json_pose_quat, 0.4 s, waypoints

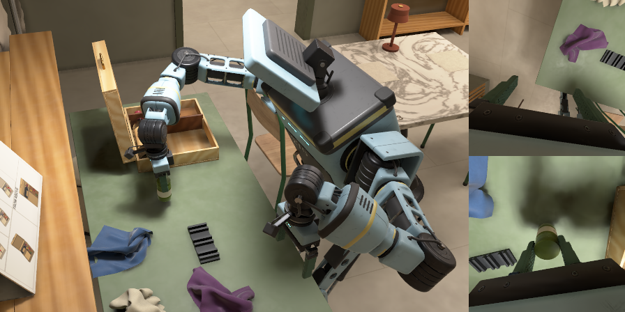R 531 -180 88, -9 3 -100, -14 -99 -1, 44. L 401 381 284, 0 0 -100, 0 -100 0, 110. Base. Camera 888 1020 1192, -35 -70 -62, -90 43 3
{"right": {"position": [0.531, -0.180, 0.088], "rotation": [0.010, -0.996, 0.070, 0.046], "gripper": 0.044}, "left": {"position": [0.401, 0.381, 0.284], "rotation": [0.001, 1.000, 0.000, 0.001], "gripper": 0.110}, "base": [0.000, 0.000, 0.000]}

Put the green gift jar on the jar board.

{"right": {"position": [0.500, -0.215, 0.136], "rotation": [0.011, -0.996, 0.070, 0.046], "gripper": 0.034}, "left": {"position": [0.400, 0.381, 0.284]}}
